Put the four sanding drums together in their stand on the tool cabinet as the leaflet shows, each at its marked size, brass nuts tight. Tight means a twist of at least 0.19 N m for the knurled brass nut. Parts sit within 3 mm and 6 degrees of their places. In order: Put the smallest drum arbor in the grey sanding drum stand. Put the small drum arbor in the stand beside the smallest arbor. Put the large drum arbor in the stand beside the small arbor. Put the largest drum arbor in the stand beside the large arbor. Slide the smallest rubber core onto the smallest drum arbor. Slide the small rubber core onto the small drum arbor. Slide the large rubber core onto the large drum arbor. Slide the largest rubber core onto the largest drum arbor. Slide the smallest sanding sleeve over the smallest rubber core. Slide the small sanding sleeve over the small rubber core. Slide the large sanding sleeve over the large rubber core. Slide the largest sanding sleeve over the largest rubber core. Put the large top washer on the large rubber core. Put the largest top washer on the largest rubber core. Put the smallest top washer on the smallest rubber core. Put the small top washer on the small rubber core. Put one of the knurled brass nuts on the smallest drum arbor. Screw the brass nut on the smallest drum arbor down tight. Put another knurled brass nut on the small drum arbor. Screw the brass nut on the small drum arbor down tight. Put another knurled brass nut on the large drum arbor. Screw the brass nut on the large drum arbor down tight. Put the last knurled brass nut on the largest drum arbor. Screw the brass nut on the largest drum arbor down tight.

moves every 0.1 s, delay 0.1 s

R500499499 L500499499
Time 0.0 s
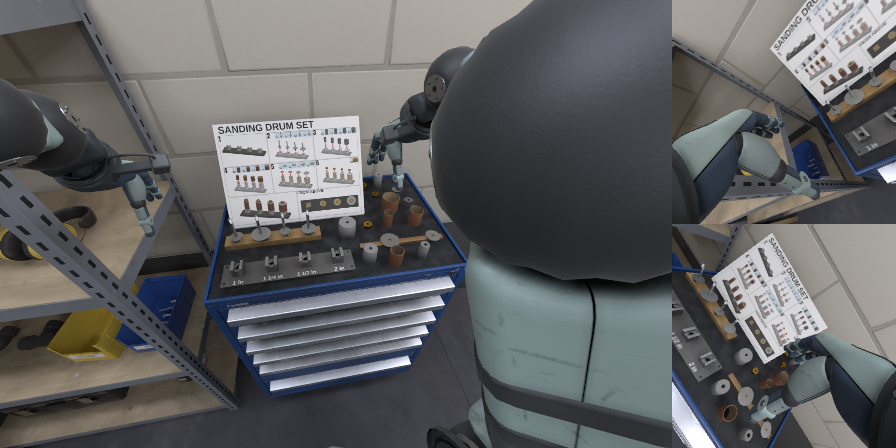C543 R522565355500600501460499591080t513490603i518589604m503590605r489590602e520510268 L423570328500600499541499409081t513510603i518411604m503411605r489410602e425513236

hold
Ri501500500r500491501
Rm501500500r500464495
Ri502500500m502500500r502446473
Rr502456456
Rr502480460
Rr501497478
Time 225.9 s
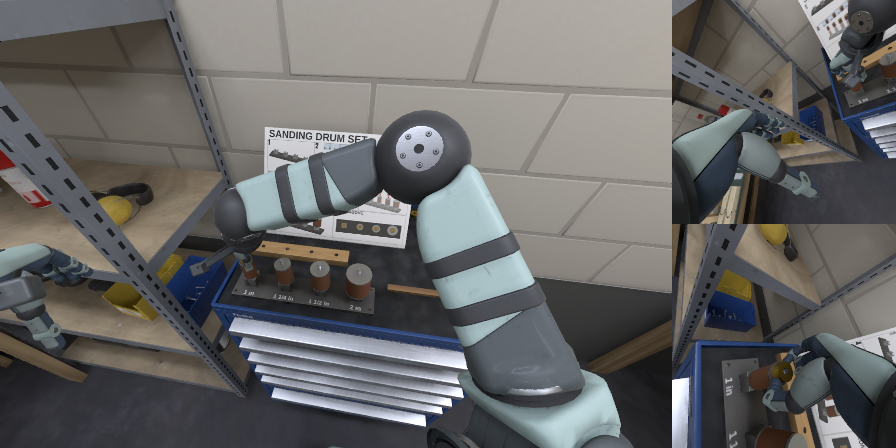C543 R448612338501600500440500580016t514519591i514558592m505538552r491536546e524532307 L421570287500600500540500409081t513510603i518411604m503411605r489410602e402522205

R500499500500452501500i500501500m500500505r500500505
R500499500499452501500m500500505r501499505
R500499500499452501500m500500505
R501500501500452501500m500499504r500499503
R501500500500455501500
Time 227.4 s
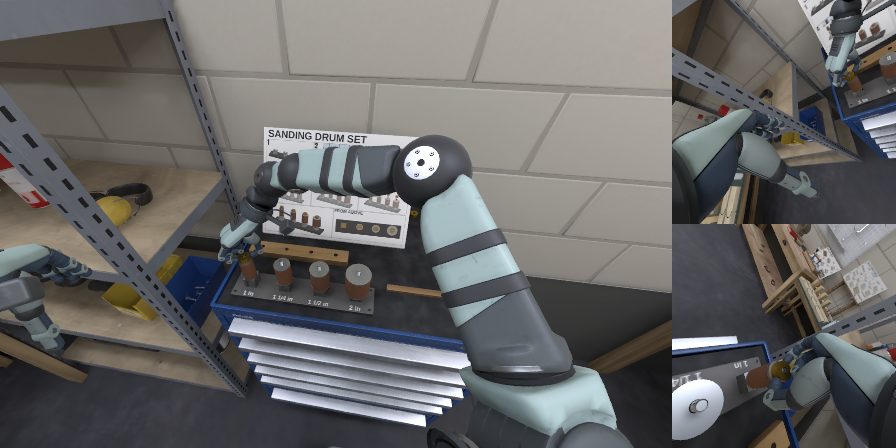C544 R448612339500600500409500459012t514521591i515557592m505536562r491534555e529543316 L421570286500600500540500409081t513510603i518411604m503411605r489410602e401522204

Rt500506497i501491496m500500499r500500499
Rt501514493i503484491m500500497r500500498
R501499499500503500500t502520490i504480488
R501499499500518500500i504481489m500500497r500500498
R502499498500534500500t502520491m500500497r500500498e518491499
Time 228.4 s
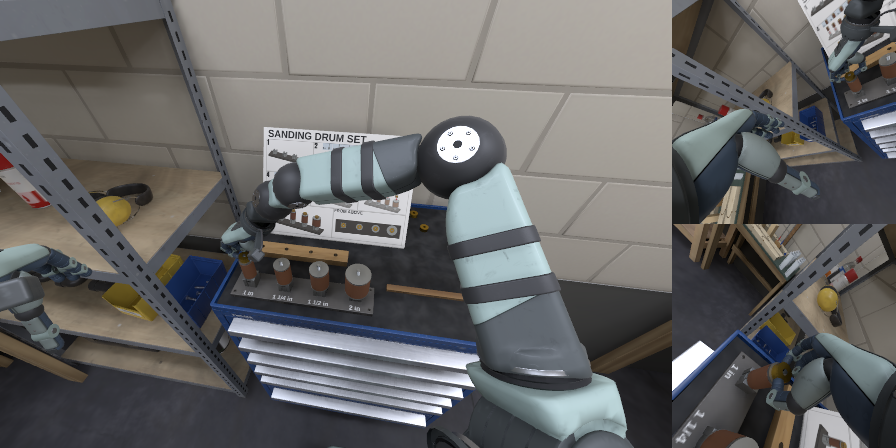C543 R448612338500600500406500533010t512523591i515555592m505536556r491534551e534536313 L421570286500600500540500409081t513510603i518411604m503411605r489410602e401522204

Rt505516492i503483491m500501498r500501498
Rt506518491i504482489r500501498
Rt506520490i504480488m500501499
Rt506521489i504479487r500501499
R502499499501502500500t506521488i504479486
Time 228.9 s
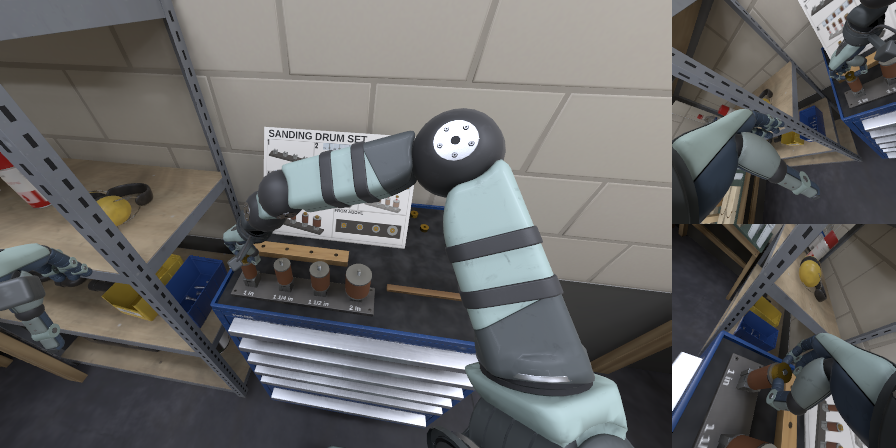C544 R448612338500600500415500553011t512523591i515555592m505537553r491536548e532534311 L421570286500600500540500409081t513510603i518411604m503411605r489410602e401522204

R502499499500510500500t506522488i504478486e493501499
R502499499500518500500
R502499499500514500500
hold
hold
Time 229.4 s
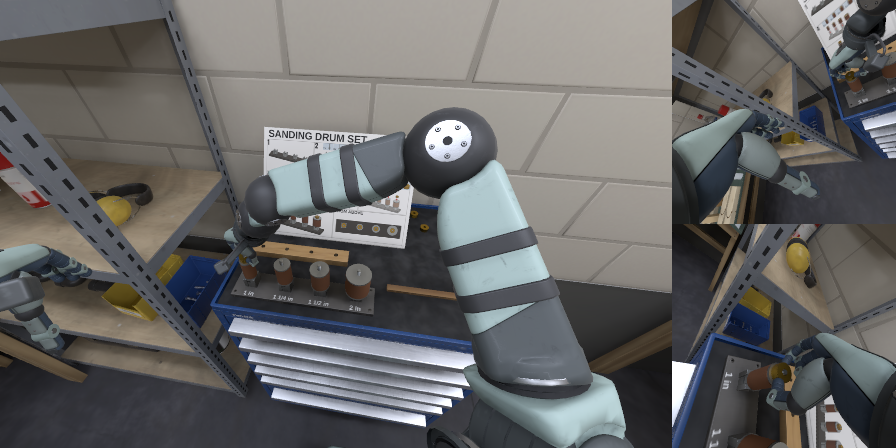C543 R448612338500600500426500567010t511523591i515555592m505538553r491536547e529533310 L421570286500600500540500409081t513510603i518411604m503411605r489410602e402522204

hold
R503499499500511499500
R503499499500519499500
R503499499500514500500
R503499499500506500500t509522487
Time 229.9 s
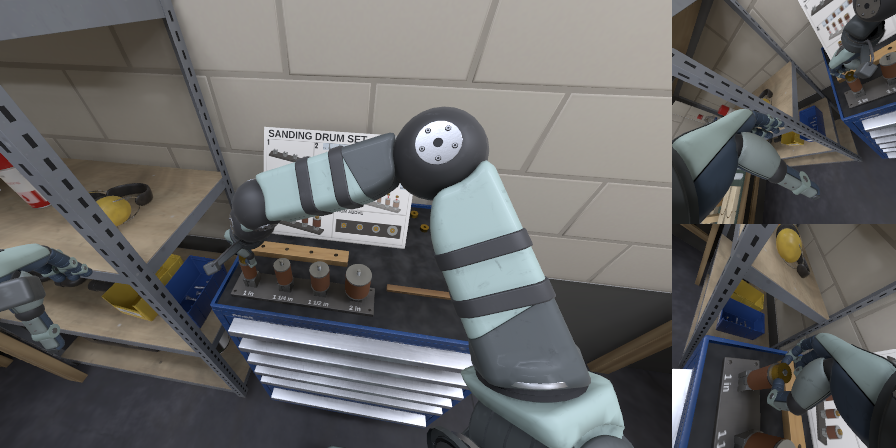C544 R448612338500600500436500577010t511523591i515555592m505538553r491536547e526532307 L421570286500600500540500409081t513510603i518411604m503411605r489410602e402522204

hold
hold
R503499499500507500500
R503499499500512500500
R503499499500509500500
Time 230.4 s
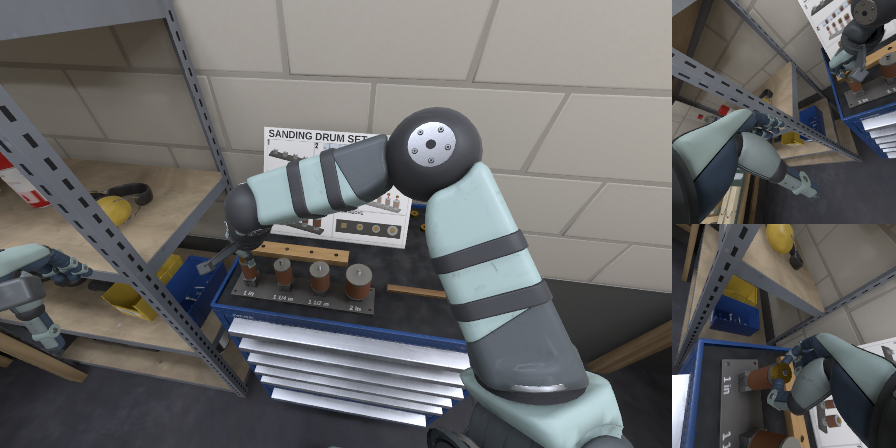C544 R448612338500600500444500583010t511523591i515555592m505538553r491536547e523532306 L421570286500600500540500409081t513510603i518411604m503411605r489410602e402522204

hold
R503499499500502500500
hold
hold
R503499499500500499500t507518491i503483490
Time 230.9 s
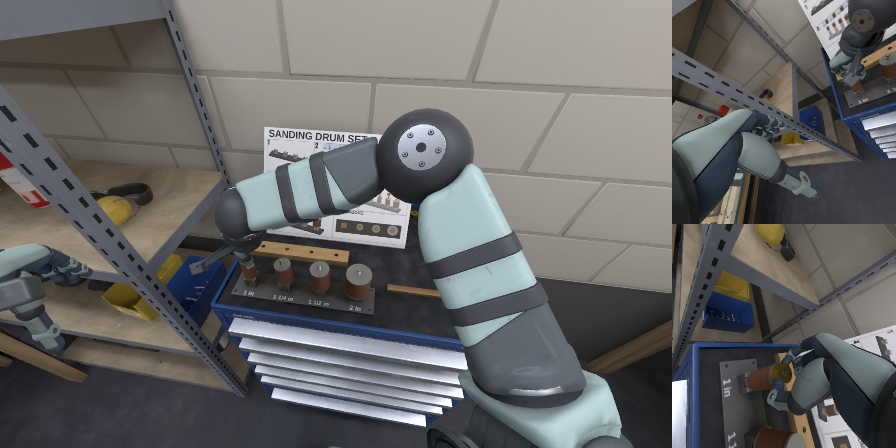C544 R448612338499600500448499586010t511523591i515555592m505538553r491536547e522532305 L421570286500600500540500409081t513510603i518411604m503411605r489410602e402522204

R503500499500499499500t503506497i501493497
Rt500499500i499500500
R503500499i499501500
Rt499498500
Ri500501500
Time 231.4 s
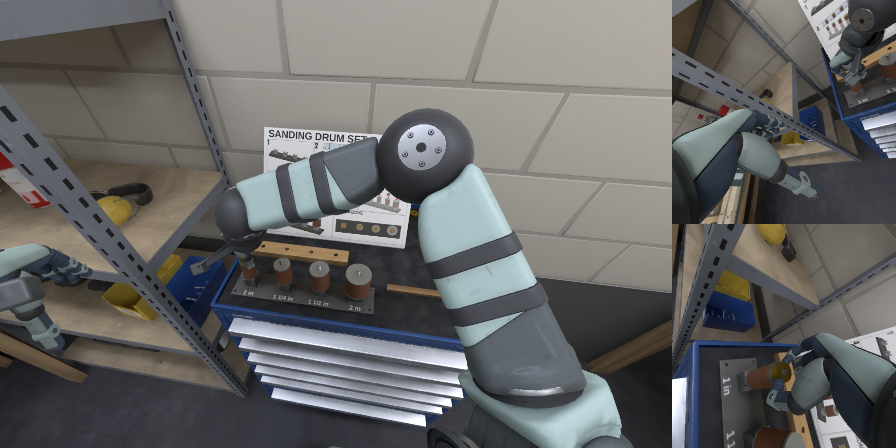C543 R448612338500600501447500585012t511522591i515556592m505538553r491536547e522532306 L421570286500600500540500409081t513510603i518411604m503411605r489410602e401522204

R501499499500501500500t499496500i500503500
R501496499500502500500t500494500i499508499m500499503r500499502
R502489499t502494500i499509499m500500505r500498505
R504483500i499505499m500500506r500498506
R516482502500501501500i500501500m500500505r500499505
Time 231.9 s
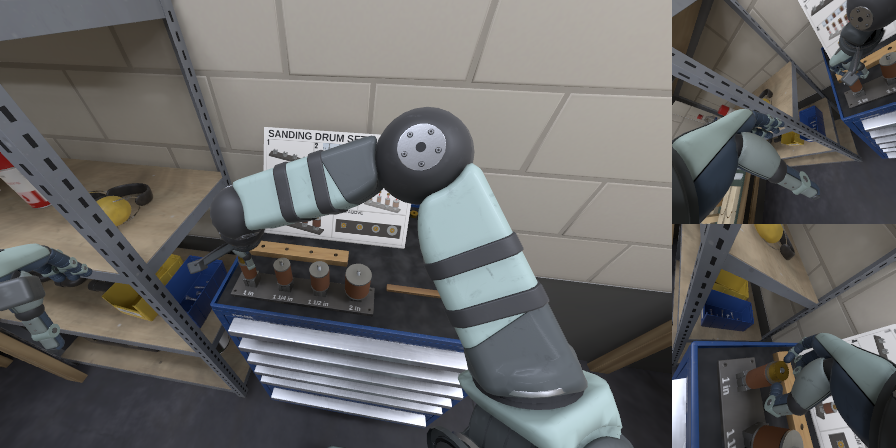C543 R449609338500600500449500586022t511516591i514565592m505537556r491535550e522530304 L421570286500600500540500409081t513510603i518411604m503411605r489410602e401522204

R530484504t502500500m500500504r500499504e529491505
R542490506500501500500i500499500m500499503e538493507
R550496508
R553500508500501500500
R552502507500502500500m500500501
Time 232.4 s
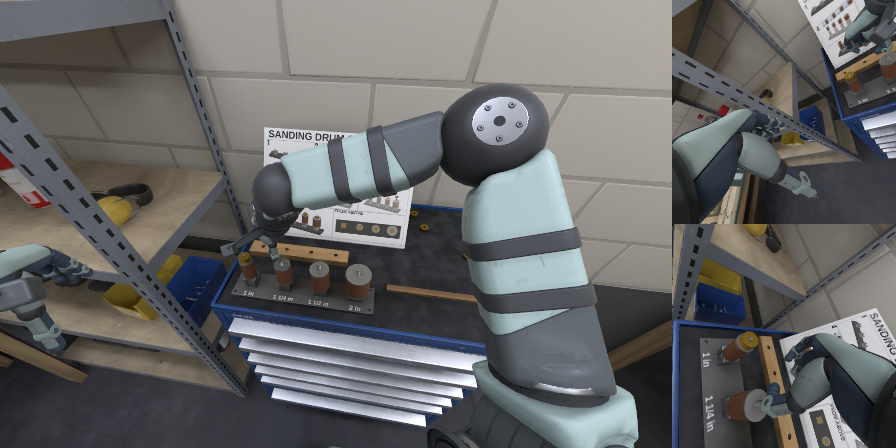C543 R468604342500600500451499587022t513515591i514564592m505536562r491534555e544526307 L421571286500600500540500409081t513510603i518411604m503411605r489410602e401523204

R552504507
R552505507500502499500
R551506508
R551507508500501500500e548516498
R552507507500502500500e549520495
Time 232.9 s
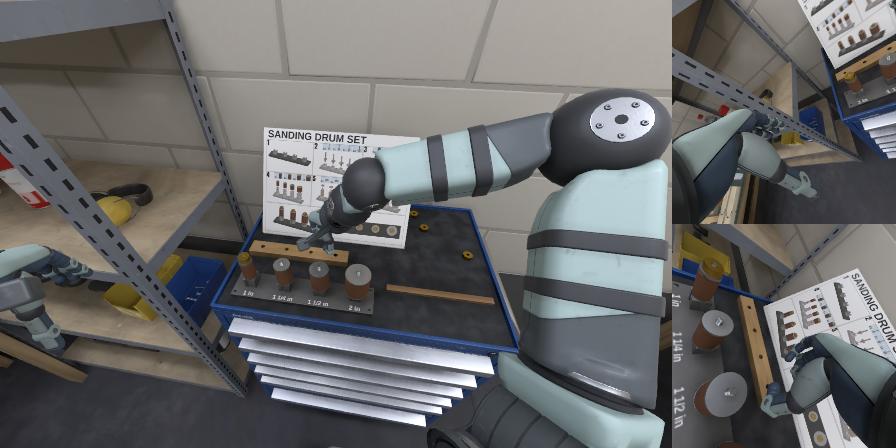C543 R493606346500600500453500588022t514515591i514564592m505536562r491534555e564529306 L420571286500600500540500409081t513510603i518411604m503411605r489410602e401523204

R552507507
R551508508500502500500
R551509507500502500500
R551509507500502499500
R550509507500502499500e539540485
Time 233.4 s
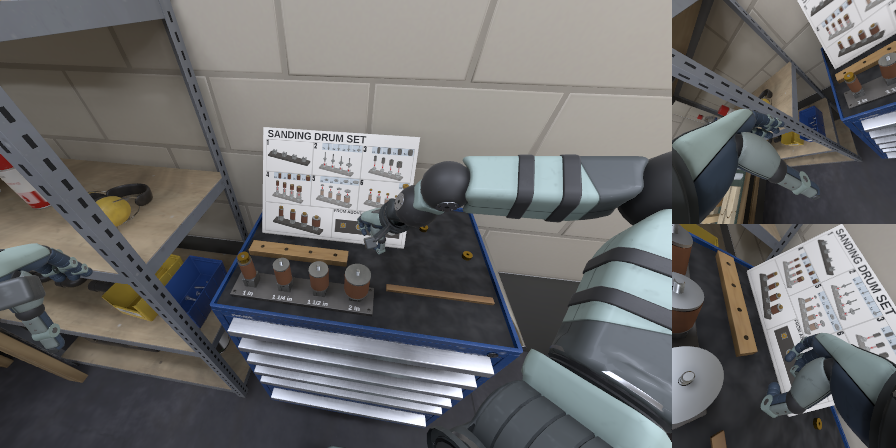C543 R524611352499600500456499590022t514515591i514564592m505536562r491534555e596545299 L420570286500600500540500409081t513510603i518411604m503411605r489410602e401522204

R550510507e537553486
R550511507500502500500e531558485
R550511507e523556484
R550512506500502499500
R550512506500502499500
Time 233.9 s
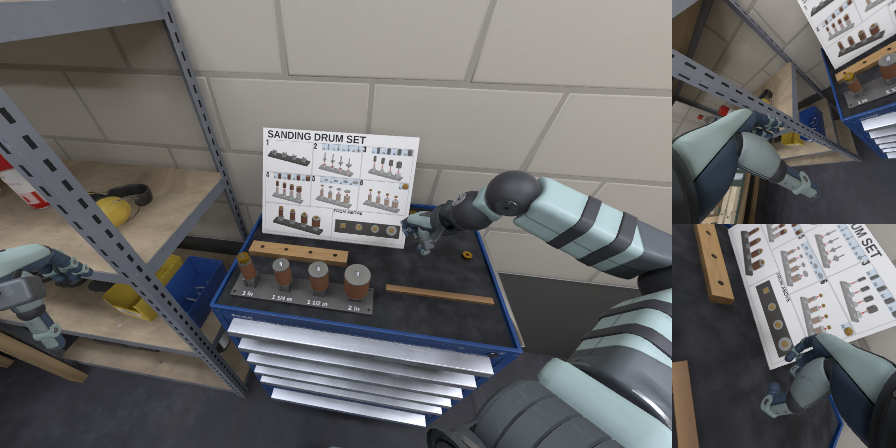C543 R552618357499600500459499591022t514515591i514564592m505536562r491534555e612575290 L420571287500600500540500409081t513510603i518411604m503411605r489410602e400523204

R549512506e509529482
R549514506500501499500e507520482
R547515506500502499500
R541513506
R534513504500501500500
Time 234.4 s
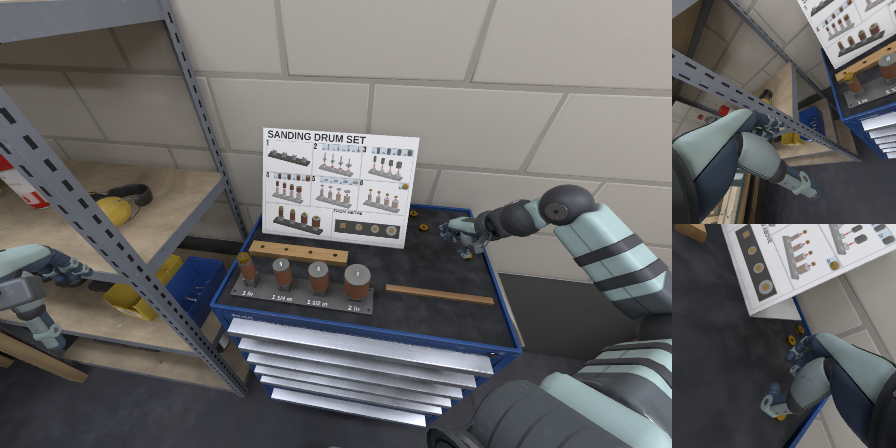C543 R576625361500600500462500592022t514515591i514564592m505536562r491534555e615587282 L420571287500600500540500409081t513510603i518411604m503411605r489410602e400523205

R525513503
R516512502
R507507500
hold
hold
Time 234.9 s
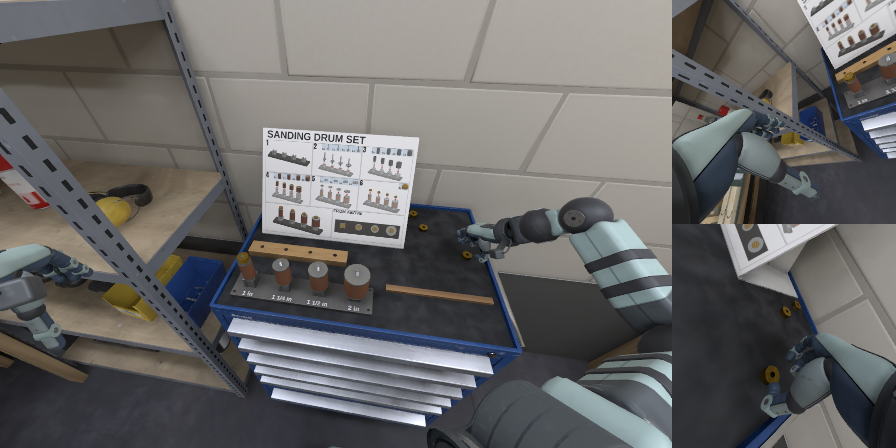C543 R588632363500600500462500593022t514515591i514564592m505536562r491534555e615590279 L420571287500600500540500409081t513510603i518411604m503411605r489410602e400523205

hold
hold
hold
R499498499
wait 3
R500506499
R500513499
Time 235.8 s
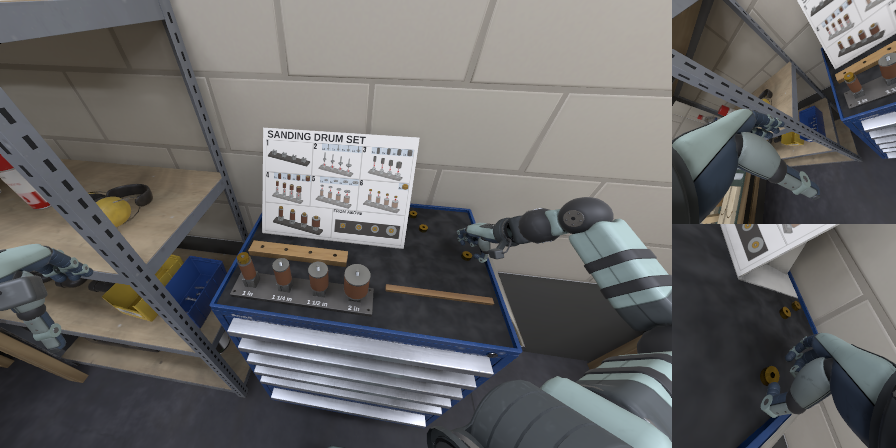C543 R588632364500600500462500593022t514515591i514564592m505536562r491534555e615590279 L420571287500600500540500409081t513510603i518411604m503411605r489410602e400523205

R500513499
R500510498
R500506498
hold
hold
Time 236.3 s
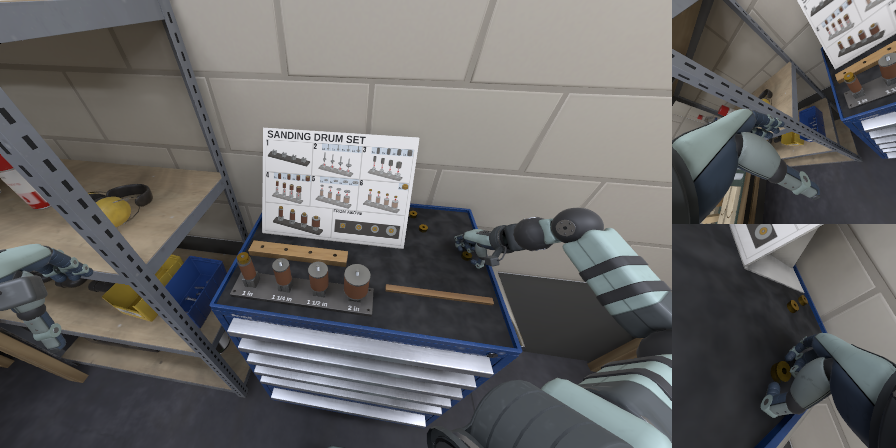C543 R588638364500600500462500593022t514515591i514564592m505536562r491534555e615591278 L420571287500600500540500409081t513510603i518411604m503411605r489410602e400523204

hold
Rt500503500i500496500
Rt500504500i500495500
Ri500495500
Rt501503500i501495500
Ri501495500
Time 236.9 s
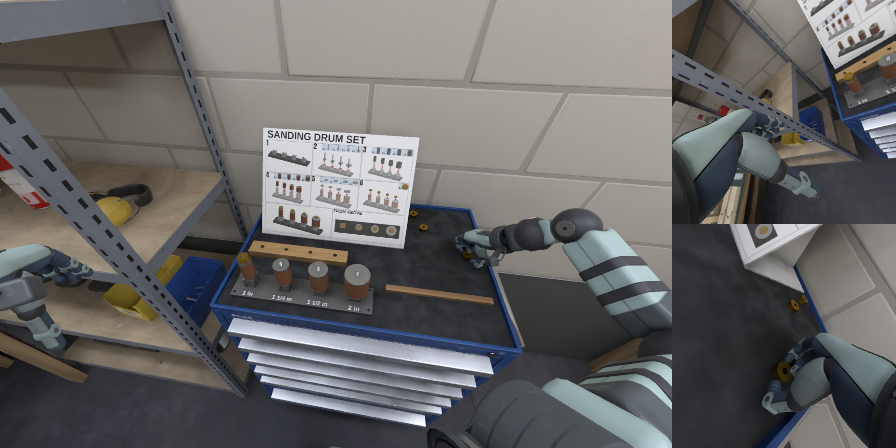C543 R589638364500600500462500593016t514519591i514559592m505536562r491534555e615591278 L420571287500600500540500409081t513510603i518411604m503411605r489410602e400523205

Rt500502500i500495500
Rt500503500i500495500
Rt500501500i500499500
Rt500502498i501497498m500500499
Rt500505497i501494497m500500497r500500498
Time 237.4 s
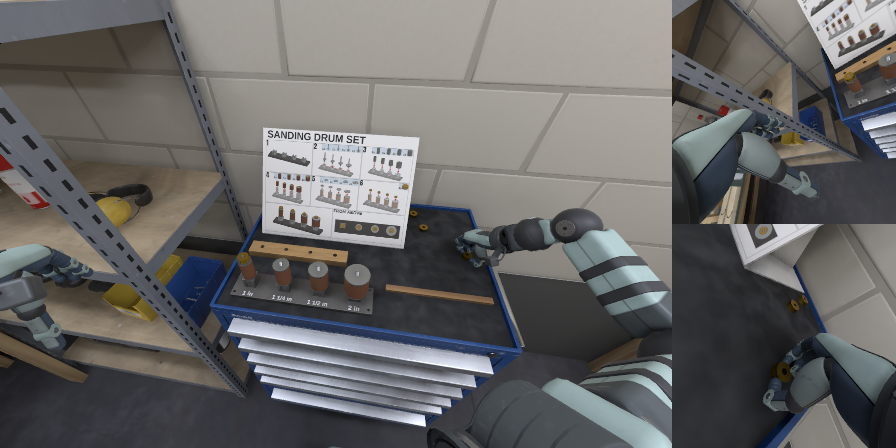C543 R589638364500600500462500593012t514521591i514555592m505536562r491534555e615591278 L420571287500600500540500409081t513510603i518411604m503411605r489410602e400523205

Rt500507497i501492496
Ri501493497m500500497r500500497
R498494498t501508498i502491497m500500497
R496487498500498500500r500500498
R488482497500495500500m500500497r500500498
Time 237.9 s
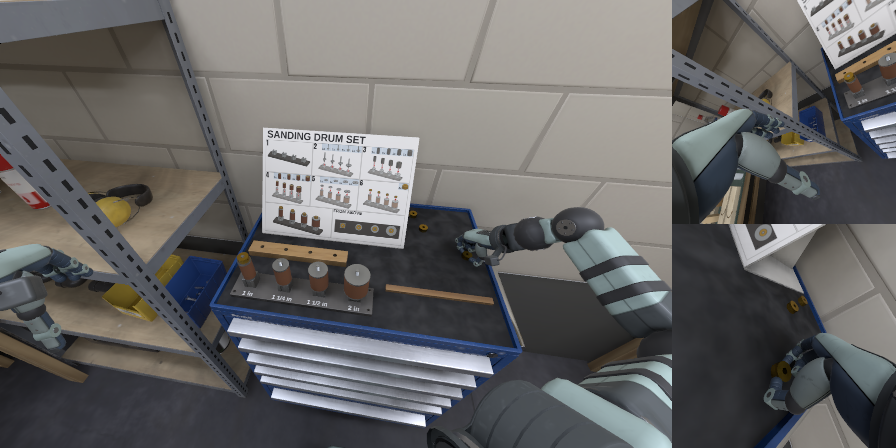C543 R588635363500600500461500592011t514522591i515554592m505536557r491534552e615591278 L420571287500600500540500409081t513510603i518411604m503411605r489410602e400523205

R476481494500493500500
R465480491500491500500m500500497r500501498
R457480490500489500500
R453480489500487500500r500501498
R451481488500486500500m500501499r500501498
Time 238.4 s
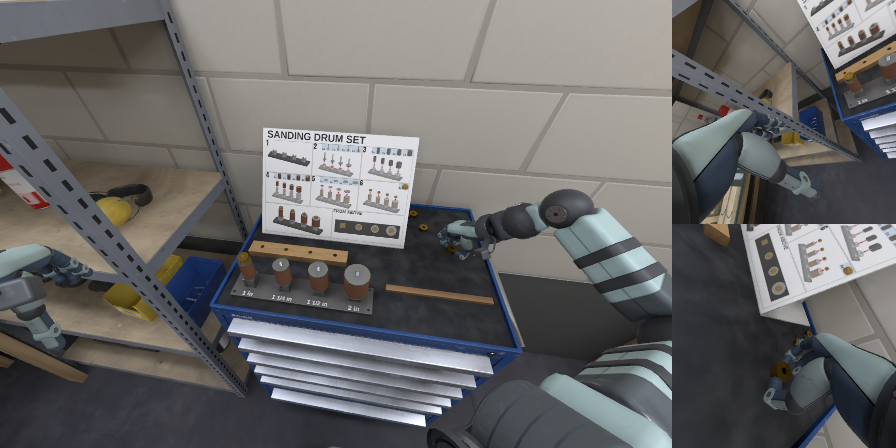C543 R571626360500600500447500585011t515522591i516554592m506536554r491534550e615586282 L420571287500600500540500409081t513510603i518411604m503411605r489410602e400523205

R450482488500486500500
R450483488500485500500
R450484488500484501500m500501499r500501499
R450484488500484501500
R449484488500484501500
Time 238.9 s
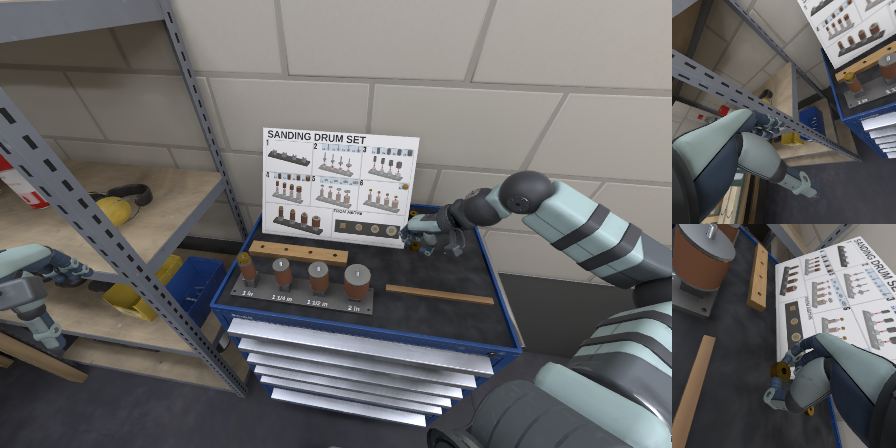C543 R544617353500600500425500566011t515522591i516554592m505538553r491536547e611573291 L420571287500600500540500409081t513510603i518411604m503411605r489410602e400523205

R449485488500484501500
R449486488500484500500
R449486488500484500500
R449486488500484501500
R449487488500484501500
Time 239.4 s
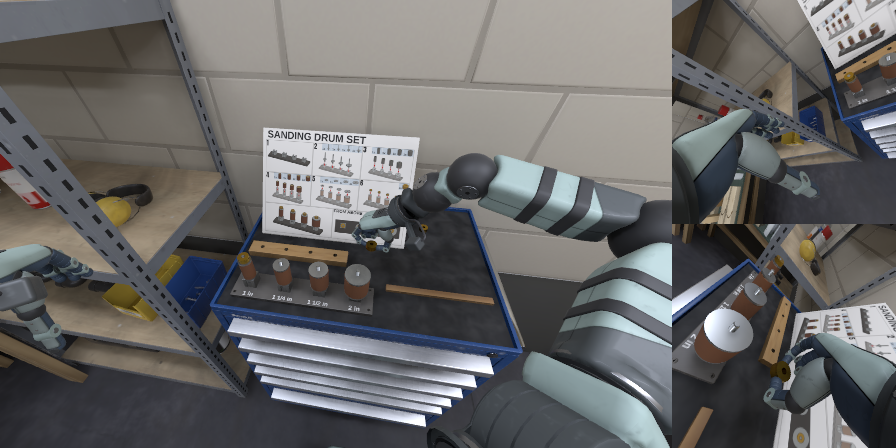C543 R516610347501600500409501540011t515522591i516554592m505538553r491536547e598556302 L420571287500600500540500409081t513510603i518411604m503411605r489410602e401522204

R449488488500485501500
R450488488500486501500e462485519
R449489488501486501500
R449491488501486501500
R452492488500488501500
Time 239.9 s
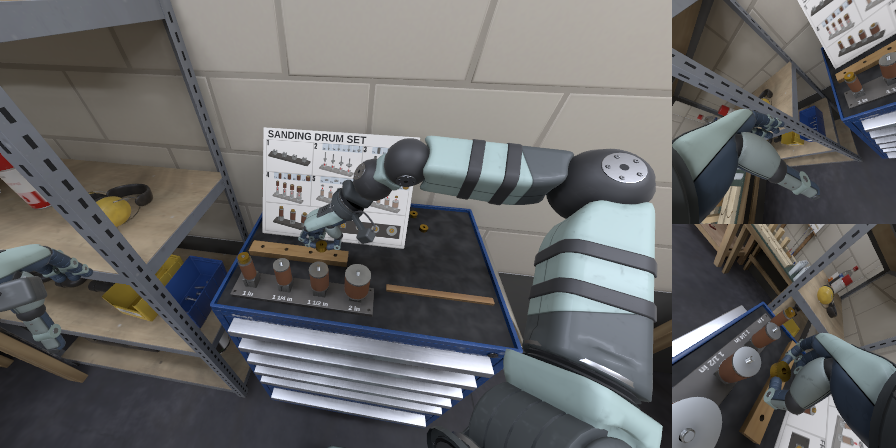C543 R488604340500600500401500513011t515522591i516554592m505538553r491536547e578545312 L420571286500600500540500409081t513510603i518411604m503411605r489410602e401522204

R458495489500490500500
R467499491500492500500
R477504494500495501500
R487505496500497501500
R496502498
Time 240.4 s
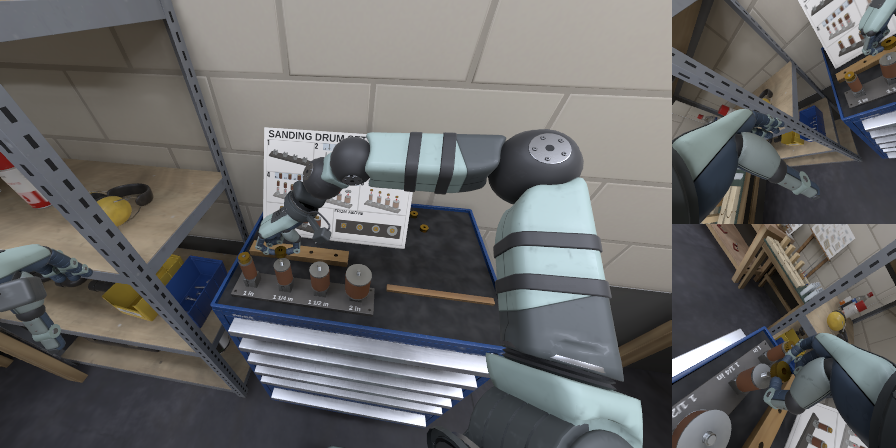C543 R469604335500600500400500498011t515522591i516554592m505538553r491536547e560541317 L421571286500600500540500409081t513510603i518411604m503411605r489410602e401522204

hold
R501499499
hold
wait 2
R502500500
hold
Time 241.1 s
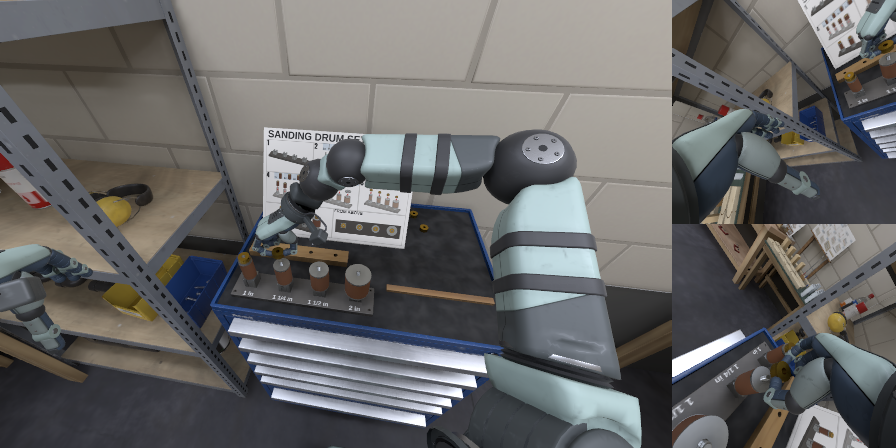C543 R468604335500600500400500497011t515522591i516554592m505538553r491536547e558542317 L420571286500600500540500409081t513510603i518411604m503411605r489410602e401523204

hold
hold
R501504499
R501509499
R501509499
